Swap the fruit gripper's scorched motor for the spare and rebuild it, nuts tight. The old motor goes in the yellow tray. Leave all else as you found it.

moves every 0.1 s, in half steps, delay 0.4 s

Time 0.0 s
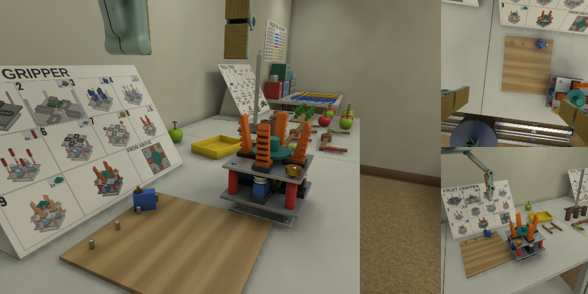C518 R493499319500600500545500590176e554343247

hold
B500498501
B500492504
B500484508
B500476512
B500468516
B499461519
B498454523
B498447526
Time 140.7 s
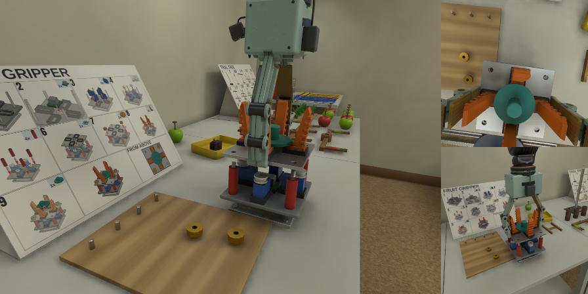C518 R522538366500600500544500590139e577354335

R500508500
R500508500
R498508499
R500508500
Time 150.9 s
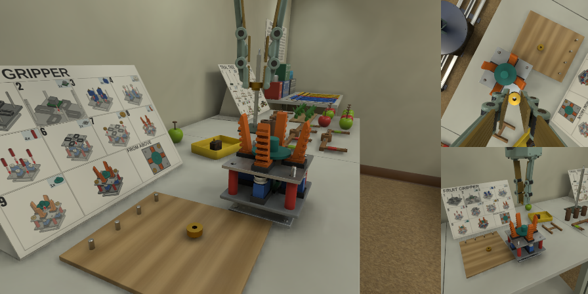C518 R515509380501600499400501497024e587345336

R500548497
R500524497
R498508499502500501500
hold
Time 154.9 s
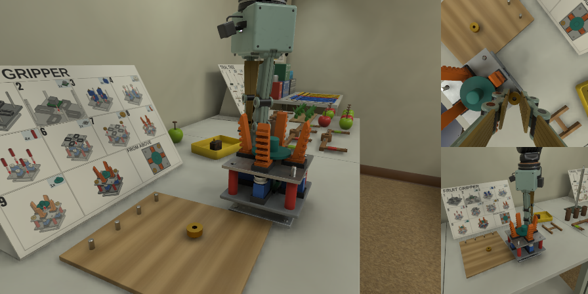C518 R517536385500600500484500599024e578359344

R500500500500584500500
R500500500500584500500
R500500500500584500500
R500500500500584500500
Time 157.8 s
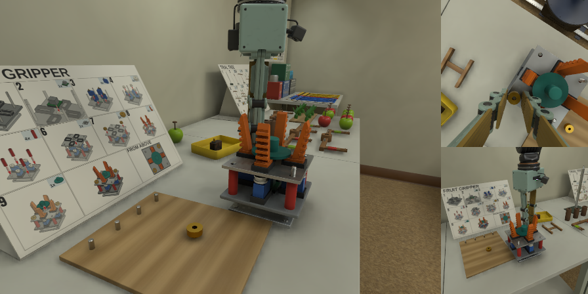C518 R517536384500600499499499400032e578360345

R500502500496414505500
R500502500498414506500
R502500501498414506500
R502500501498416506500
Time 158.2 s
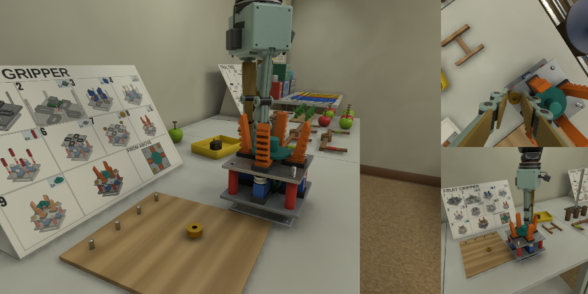C518 R517536385502600494547494412030e577362347

R500500500498416506500
R500500500498418506500
R500500500498416506500
R500500500498414506500
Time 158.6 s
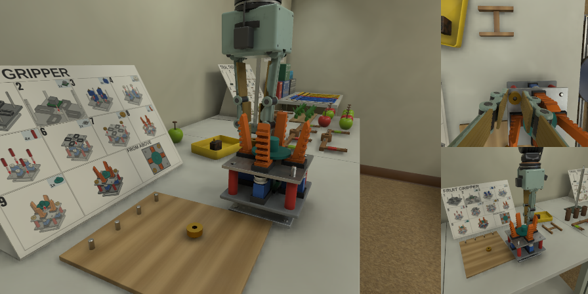C518 R517536385502600494590495456030e577362347

R500500500498414506500
R500500500499414504500
R500500500499416504500
R498500499498416506500
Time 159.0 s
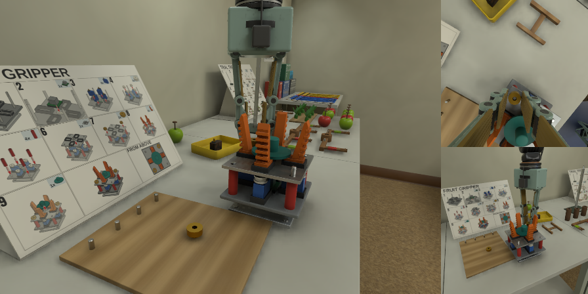C518 R517536385502600493599499516030e577362347

R500500500498414506500
R502500501498414506500
R500502500498414506500
R500500500498414506500
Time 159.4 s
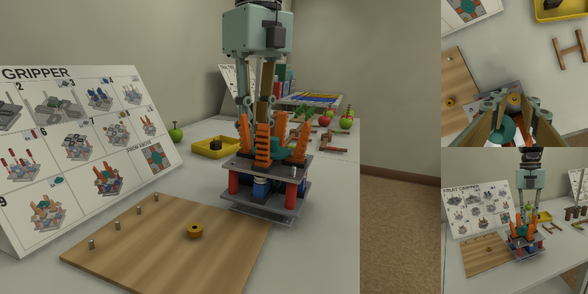C518 R517537385502600494571503570030e577362347

R500500500498414506500
R500500500499414504500
R500500500499414504500
R500500500498414506500
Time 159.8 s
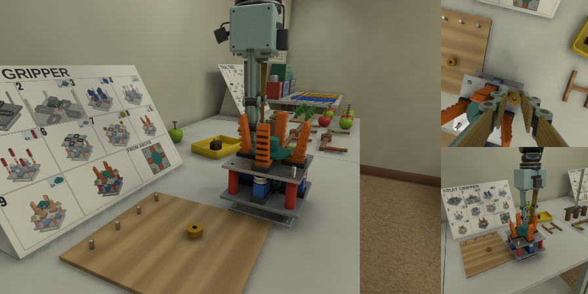C518 R517536385502600493517506598030e577362347

R500500500498416506500
R500500500498416506500
R500500500498418506500
R500500500498418506500
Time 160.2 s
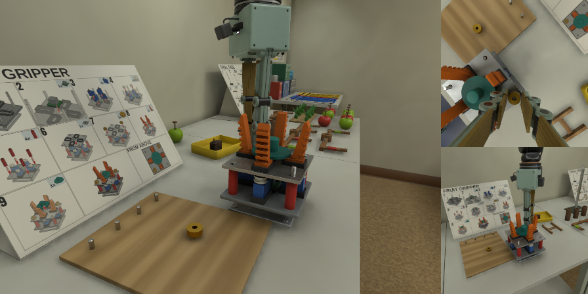C518 R517536385503600494456507589030e577362347

R500500500498416506500
R500500500498414506500
R500500500498414506500
R500500500498414506500
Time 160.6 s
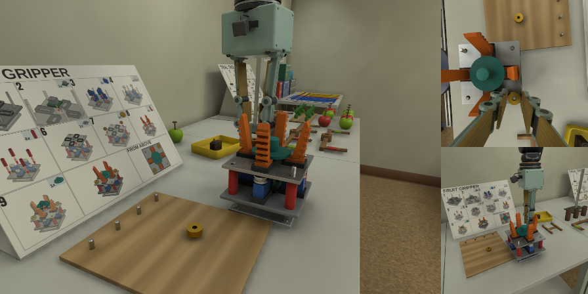C518 R517537385502600493412505548030e577362347

R501500498502410507500
R501500498509404507500
R500498497512422507500
R500498497507460503500
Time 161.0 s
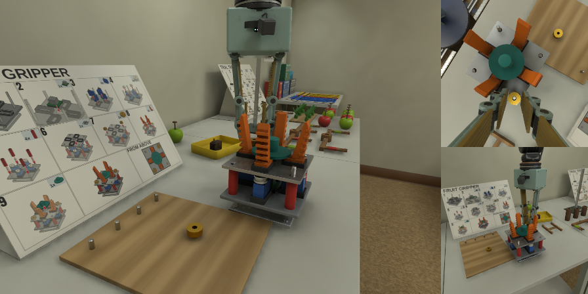C518 R517536385502600493401501488030e577362347

hold
R500500500500500500500
hold
hold
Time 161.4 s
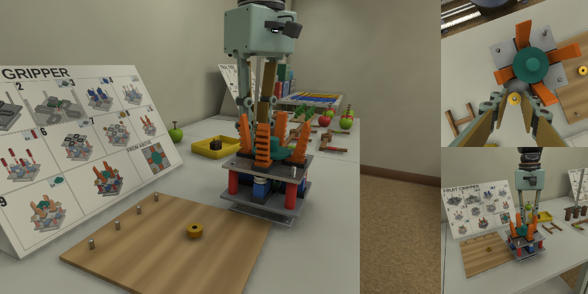C518 R517536384500600499424500435030e578359344

R500500500500504500470
R500500500500512500500
R500500500500540500500
R500500500501570498500
R500500500501584498500
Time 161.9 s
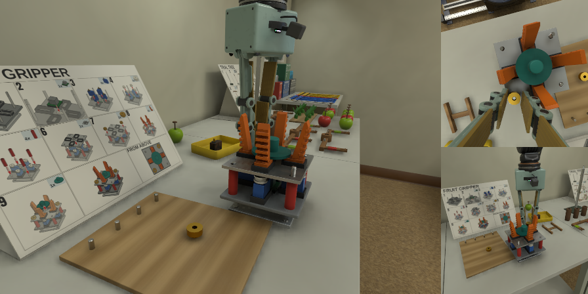C518 R517536384500600500424500435030e578359344

R500500500500586500500
R500500500500586500500
R500500500500588500500
R500500500500586500500
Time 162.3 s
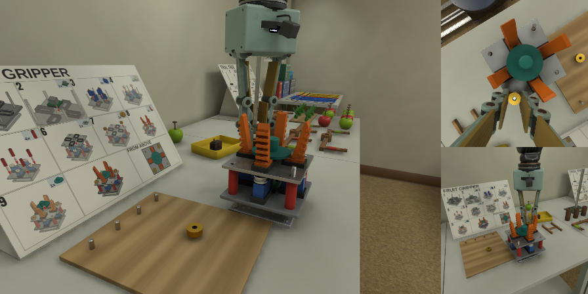C518 R517536385500600500404500471024e578359344

R500500500500586500500
R500500500500586500500
R500500500500586500500
R500500500500586500500
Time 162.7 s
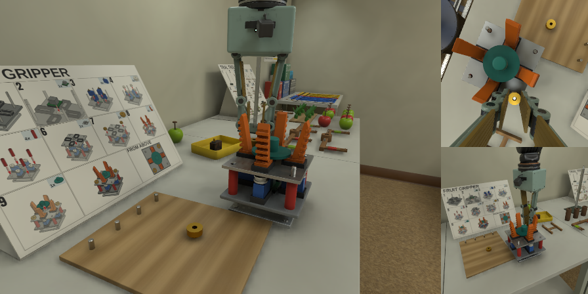C518 R517536385500600500405500533024e578359344

R500500500500586500500
R500500500500586500500
R500500500500586500500
R500500500500586500500
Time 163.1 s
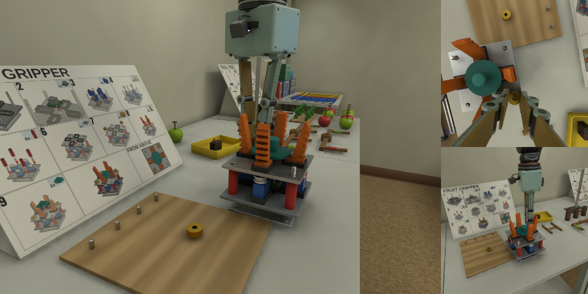C518 R517537385500600500442500582024e578359344

R500500500500586500500
R500500500500586500500
R500500500500586500500
R500500500500586500500
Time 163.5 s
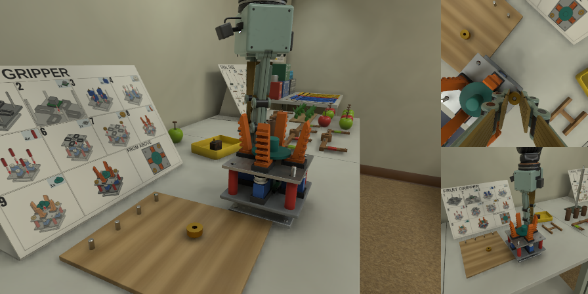C518 R517537385500600500501500600024e578359344

R500500500500586500500
R500500500500586500500
R500500500500586500500
R500500500500586500500
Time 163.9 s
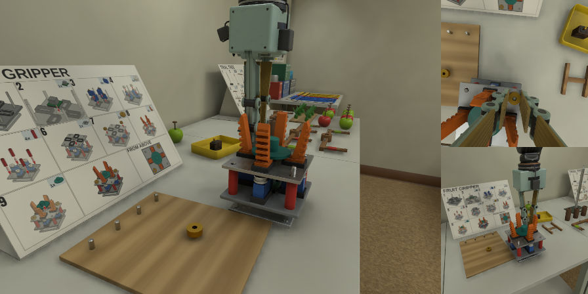C518 R517537385500600500559500581024e578359344

R500500500500586500500
R500500500500586500500
R500500500500586500500
R500500500500586500500
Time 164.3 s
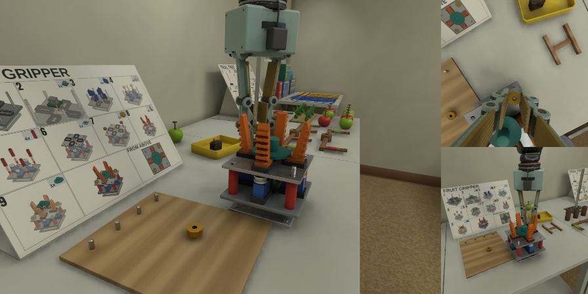C518 R517537385500600500595500531024e578359344

R500500500500586500500
R498500499500586500500
R500500500500586500500
R500500500500586500500
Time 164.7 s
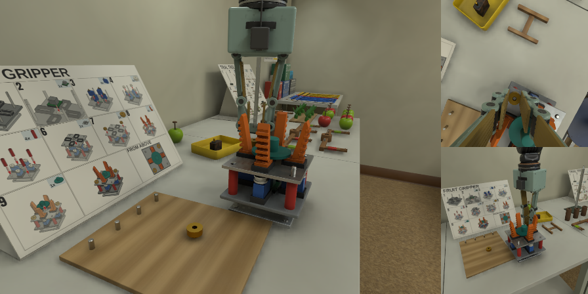C518 R517537385500600500595500470024e578359344

R500500500500586500500
R500500500500586500500
R500500500500586500500
R500500500500580500500
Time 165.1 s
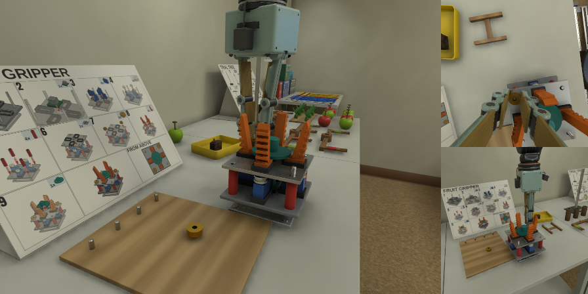C518 R517537385500600500560500420024e578359344

R500500500500552500500
hold
hold
hold
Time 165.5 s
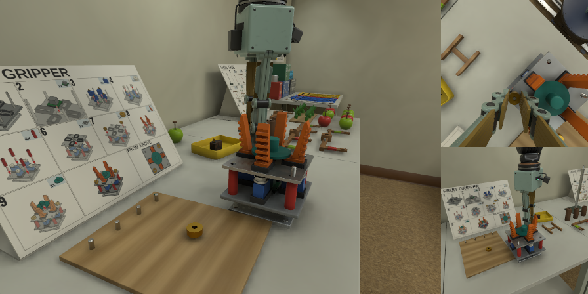C518 R517537385500600500503500400024e578359344

R500500500500496500510
R500500500500488500506
R500500500496468499500
R499500502490446500500
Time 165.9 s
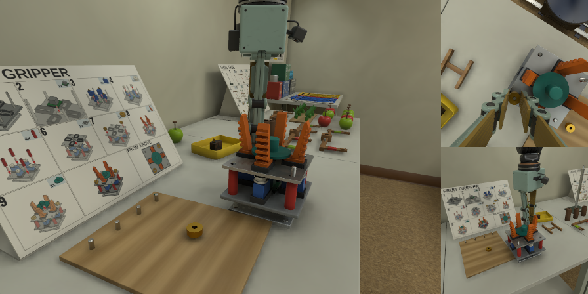C518 R517537385500600500494500400024e578359344

R498500503487434500500
R499500502490428500500
R500500500495422503500
R500502500498418506500
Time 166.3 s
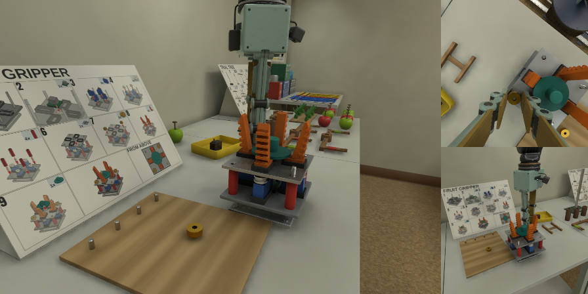C518 R517537385501600497516497401030e577360345

R502500501498416506500
R500500500498414506500
R500500500498414506500
R501500498498414506500
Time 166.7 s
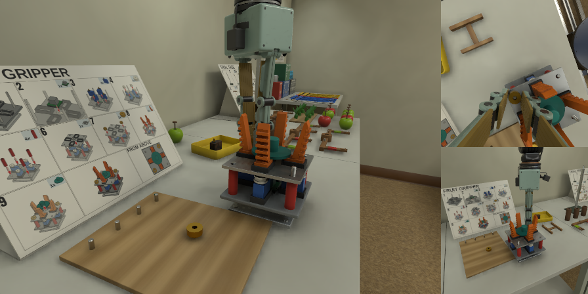C518 R517537385502600494565494424030e577362347

R500500500498414506500
R502500501498414506500
R502500501499414504500
R500500500499414504500
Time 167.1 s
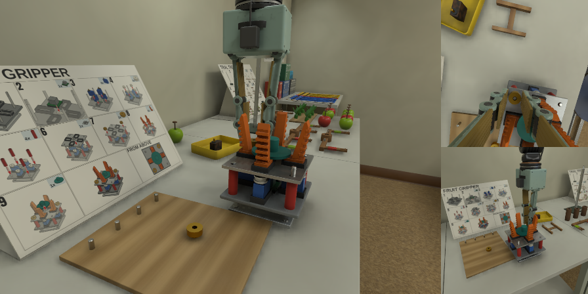C518 R517537385502600493597497477030e577362347

R498500499498414506500
R500500500498414506500
R500502500498414506500
R500500500498414506500
